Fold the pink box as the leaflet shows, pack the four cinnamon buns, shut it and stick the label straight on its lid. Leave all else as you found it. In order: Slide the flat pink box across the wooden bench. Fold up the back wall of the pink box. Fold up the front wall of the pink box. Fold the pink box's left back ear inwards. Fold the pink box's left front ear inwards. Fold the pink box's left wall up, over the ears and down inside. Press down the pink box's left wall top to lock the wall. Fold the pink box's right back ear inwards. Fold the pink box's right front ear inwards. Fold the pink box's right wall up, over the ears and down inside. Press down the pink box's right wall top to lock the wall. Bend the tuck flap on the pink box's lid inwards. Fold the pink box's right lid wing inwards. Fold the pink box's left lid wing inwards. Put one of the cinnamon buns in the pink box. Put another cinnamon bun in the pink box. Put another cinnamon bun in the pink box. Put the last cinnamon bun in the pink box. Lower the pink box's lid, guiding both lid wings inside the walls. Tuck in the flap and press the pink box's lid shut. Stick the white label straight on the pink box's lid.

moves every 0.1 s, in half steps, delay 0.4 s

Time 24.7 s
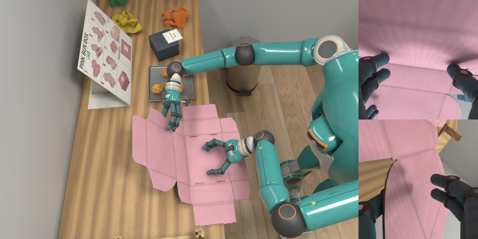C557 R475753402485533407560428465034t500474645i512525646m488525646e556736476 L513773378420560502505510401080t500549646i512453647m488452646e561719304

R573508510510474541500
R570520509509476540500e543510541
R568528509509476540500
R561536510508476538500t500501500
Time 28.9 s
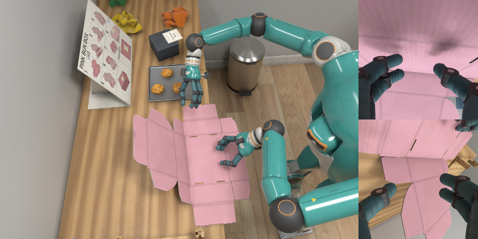C557 R496749426486564425552440439060t500461646i512537646m488538647e571720503 L529769381433574500506506400040t500529646i512471647m488473646e559715307

R513514472529524464500 L546510501501500483500e500500507
R512514456532514472500 L529508500500500488500e498492504
R510512434537502483500 L514504500e498484504
R509518418540492491500 Le497484502
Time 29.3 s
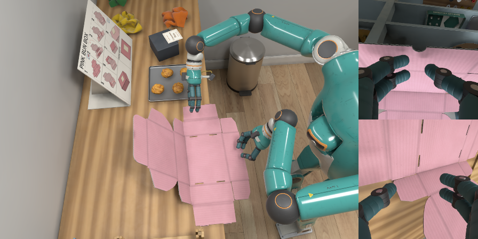C557 R499752425494580440515441420060t500461646i512537646m488538647e566714500 L548770384450587498506501400018t500517642i512481644m488482644e559718312

R508518409540486496500
R507530412539484498500
R505542423537486498500
R505556437531490497500
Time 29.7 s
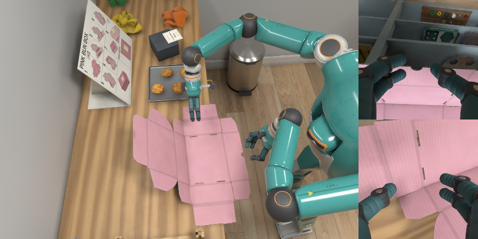C557 R502755419505590457495458410060t500461646i512537646m488538647e555711488 L555772384458591498506501400033t500526646i512476646m488475646e558716313

R504560459521494496500
R502554477513498499500
R500538493
R501522497
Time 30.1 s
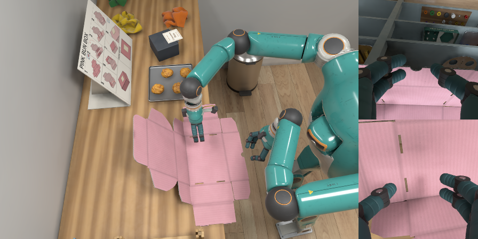C557 R504762399511599490504490401060t500461646i512537646m488538647e544710463 L555772384458591498506500400033t500526646i512476646m488475646e558715313

hold
R500504500
hold
hold
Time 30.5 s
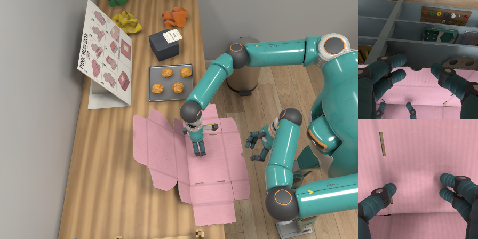C557 R505772393513599502507501400060t500461646i512537646m488538647e542714452 L555772384458591498506500400033t500526646i512476646m488475646e558715313

R500504500
R500510500
R500516500
R499520503502500499500
R499522503
Rm500503502
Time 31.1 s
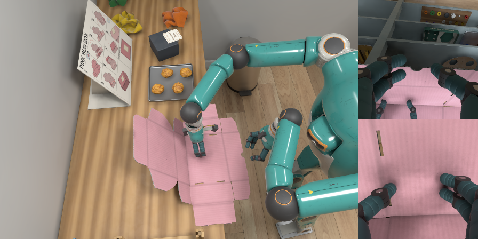C557 R505774393512599501507501400060t500461646i512537646m488538646e542715452 L555772384458591498506501400033t500526646i512476646m488475646e558715313

hold
Rm500504503
hold
R500522504 L497508499
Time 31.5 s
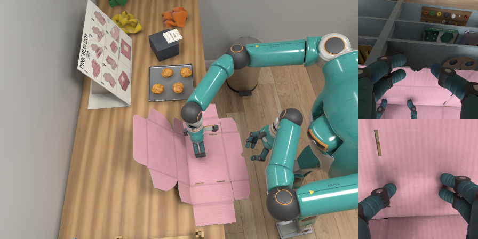C557 R505774392512599500507499400059t500460646i512537646m488536645e542715452 L556772384458591498506501400033t500526646i512476646m488475646e558715313

R500526504m500505503 L498522501
L494540502499498503500
R500528504t500501500 L489554502499498506500
Rm500506504 L484554501499500510500
L477542501499500517500
Rm500507504 L470522498498500523500
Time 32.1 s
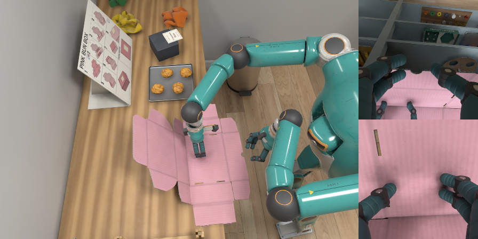C557 R505774392511599500507499400059t500460646i512537646m488536645e542715453 L556774384458591498506501400033t500526646i512476646m488475646e558717313

L472500497498500523500
Rm500508503 L477476498499500517500
Rm500509503 L486458500500500512500
L486446500e491462501
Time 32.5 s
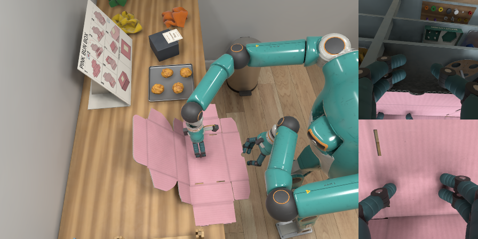C557 R505774392511599499507498400059t500460646i512537646m488536646e542715453 L553785384451587497507500400033t500526646i512476646m488475646e559723315

L480440499m500500501
Rm500510503 L472438497
L460444497
Rm500510503 L450458497
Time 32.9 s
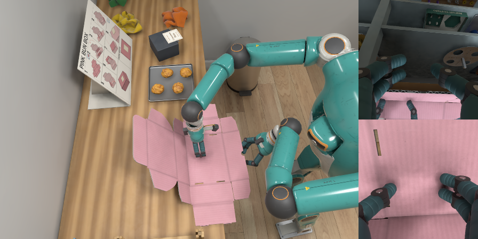C557 R505774393511599499507498400059t500461646i512537646m488536646e542715453 L549782384440580496507500400033t500526646i512476646m488475646e559721317

Rm500511503 L442470495
L435484495
L431498492m500500499
Rm500511502 L431508492
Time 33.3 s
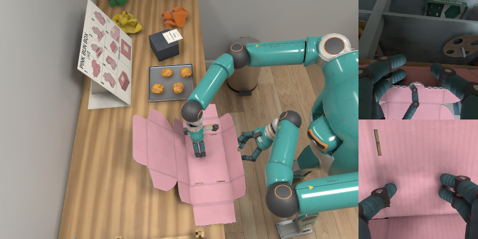C557 R505774393511599499507498400059t500461646i512537646m488536646e542716453 L544769384439579496507500400034t500526646i512476646m488475647e557712315

R501530502m500512502 L431512492
L439508494
R501530502 L453504494m500498501e501492497
Rm500512503 L466502496
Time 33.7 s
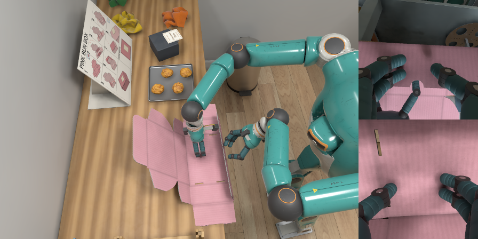C557 R505774393511599498507498400059t500461646i512537646m488537646e542716454 L532765383439579496507500400033t500526646i512476646m488476647e558709311

R506532501t500499500 Lm500496502
L501510497i500498501
L526512500m500496502
Rt500499500 L553510501m500495502
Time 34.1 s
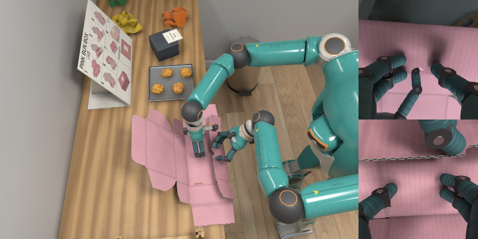C557 R504774393510599499506498400059t500462645i512537646m488538646e542715453 L521766382439579496507500400033t500526646i512476646m488477645e558708310

Rt500499500 L570500505
L575494502t500508500i500492500m500488501
Rt500498500 L572496489498500497500t500517500i500484500m500478500
L562490467500498493500t500521500i500479500m500471498
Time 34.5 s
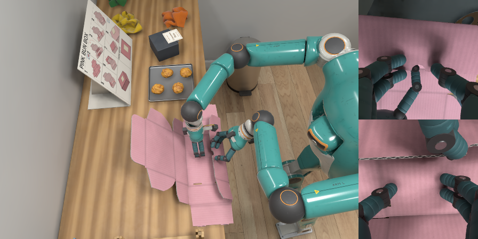C557 R504774393510599498506498400059t500462645i512537646m488538646e542715453 L522765382439579496507501400034t500526646i512475647m488476646e558708310

L549474440501498487500m500485499e511478443
L535468422505494482500m500496499e521472415
L524472415513486480500m500503500e533480400
L513482413520476475500m500503500
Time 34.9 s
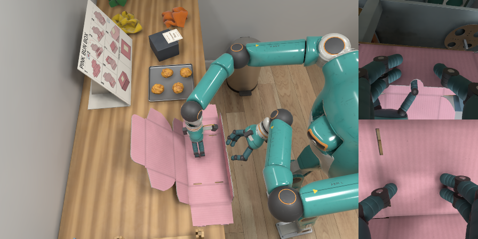C557 R504774393510599498506497400059t500462645i512537646m488538646e542715453 L538764382439579496507500400050t500533646i512468647m488464648e558709311

L502492411526468474500t500501500
L493498412529462474500
L490502411530458473500
Rm500511502 L488502412532458472500
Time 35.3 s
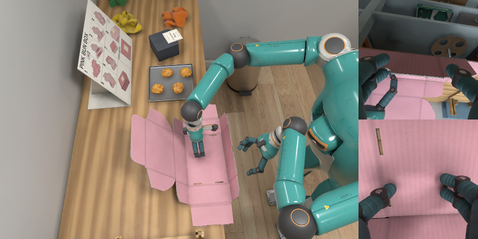C557 R504774393510599498506497400060t500460645i512537646m488538647e543715454 L547758367448586498512505401080t500548646i512453647m488450647e562705294

L488500412532458472500
L489500421530462476500
L491502439521470481500
L494502461514482489500
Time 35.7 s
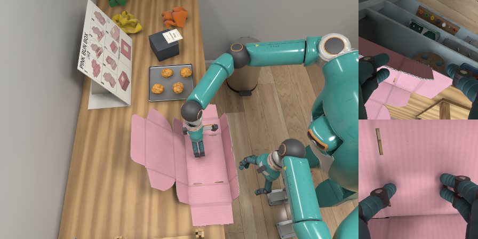C557 R504774393510599498506497400060t500460645i512537646m488538647e542715454 L548757348466594505541519411080t500549646i512453647m488451647e577705270

Rt500500501 L495502484
hold
L496502500499500498500
hold
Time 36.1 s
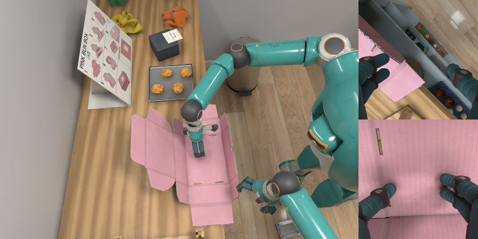C557 R504774393510599498506498400060t500460645i512537646m488538646e542715454 L546757331480596518567527431080t500549646i512452647m488451647e595703256

L497502499
hold
Rm500510503
L494504499
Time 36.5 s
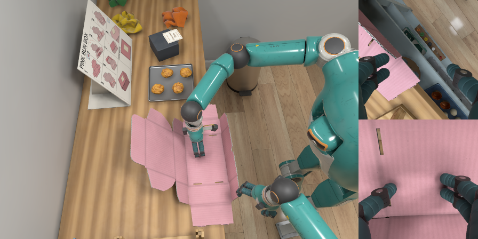C557 R504774393510599499506498400060t500461646i512537646m488539646e542715453 L546757330481596520569527433080t500549646i512452647m488451647e597703254

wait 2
L497502499
Rt500500499
L494502499500498500500
L483502496501488494500
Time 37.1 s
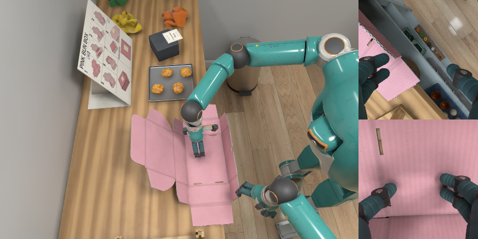C557 R504774393510599499506498400060t500461646i512537646m488538647e542715453 L546758329482596520570527433080t500549646i512452647m488451647e597703255

L467500493501476487500
L447500489501460480500e463498524
Rm500510502 L434500486501448476500
L424500485501446476500
L422502486502450477500
L414506489501460483500
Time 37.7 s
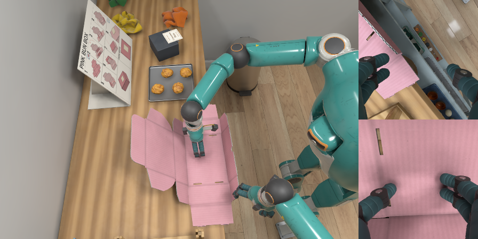C557 R504774393510599498506497400060t500461645i512537646m488538647e542715454 L544758329483597519574525438080t500549646i512452647m488451647e594704256

Rt500500501 L406510492501472487500
L396516494500484493500
L392520496
L392520499
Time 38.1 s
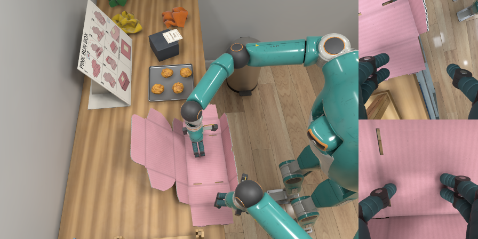C557 R504774393510599498506497400060t500461645i512537646m488539646e542715454 L528757326495599516596509474080t500549646i512452647m488451647e584705264

Rm500509503 L398522501
L419526519
L447532539
L483534547e487508535
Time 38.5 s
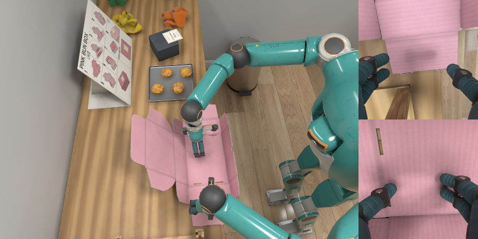C557 R504774393510599499506498400060t500461646i512537646m488539646e542715453 L507760325500599516599502488080t500549646i512452647m488451647e571707278

L516530542502502503500
L545512521510512505500
L562494503519526507500
L558484501528536510500
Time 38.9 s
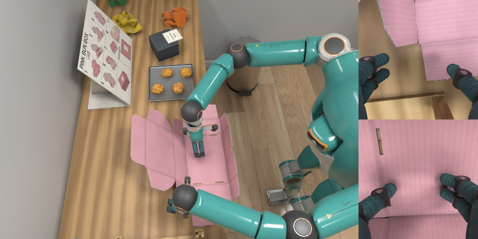C557 R504774393510599499506498400060t500461646i512537646m488538646e542715453 L491765329500599516599502487080t500549646i512452647m488451647e562709297

L542486513532540513500
L514486536526532511500
L490484559514520507500
L478494569507510503500
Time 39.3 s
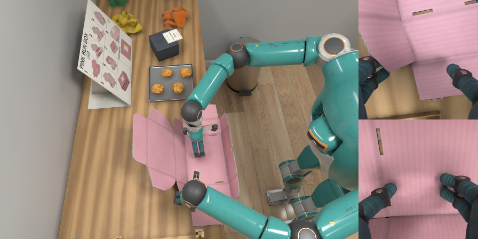C557 R504774393510599499506498400060t500461646i512537646m488538647e542715453 L497768335498598521598506482081t500549646i512451647m488451647e566712287

L473504565i500499499
Rt500501499 L481510544
L490508521
L498504494
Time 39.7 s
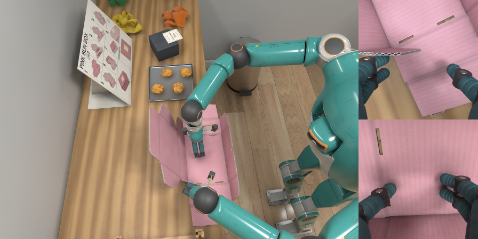C557 R504774393510599499506498400060t500460646i512537646m488538647e542715453 L504763342498592540589520459080t500549646i512453647m488451647e570715282

L505498475i500498500e512492478
Rt500499500 L524496449496494498500e526488452
L546498427491488494500e541488431
Rm500509502 L566504422485480491500
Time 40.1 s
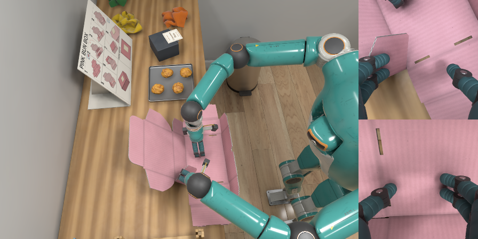C557 R504774393510599498506498400059t500461645i512537646m488538647e542715454 L500764352498591541588521458080t500549646i512453646m488451647e565716289

L578506428481474489500i500500501
L589502442478472488500
Rt500500501 L597498454476472489500
L602496470480476491500i500501500
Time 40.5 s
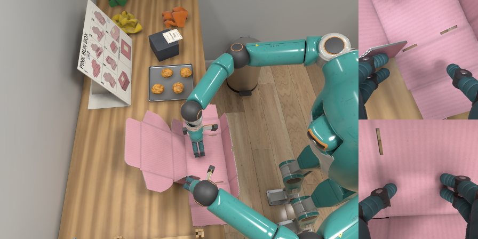C557 R504774393510599498506497400059t500461645i512537646m488538647e543715454 L504763345497592539590519461080t500549646i512452646m488451647e571714280

L602498481487482494500
L605500496492490495500e547478462
L602502510e541480468
L577508531
